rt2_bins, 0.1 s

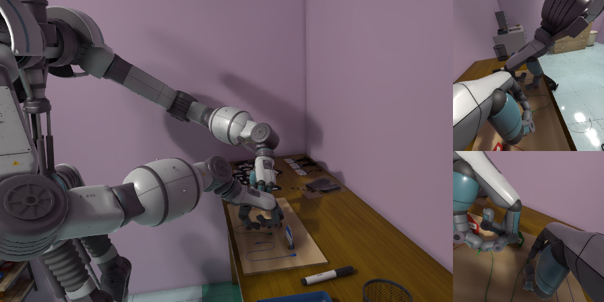R 645 -98 28, 7 15 -99, 100 -2 7, 5, tips 24 40 133, 26 77 135, 9 54 92. L 617 5 54, -35 -14 -93, -33 94 -1, 0, tips 25 -48 133, 28 -65 136, 9 -55 81. Base. Camera 622 -949 535, -8 96 -28, 99 6 -8

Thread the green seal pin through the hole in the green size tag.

0 123 128 130 132 129 114 245 128 128 128 128 128 128 128 128 128 131 122 131 128 128 128 255 128 128 128 128 128 128 128 128 128 128 128 128
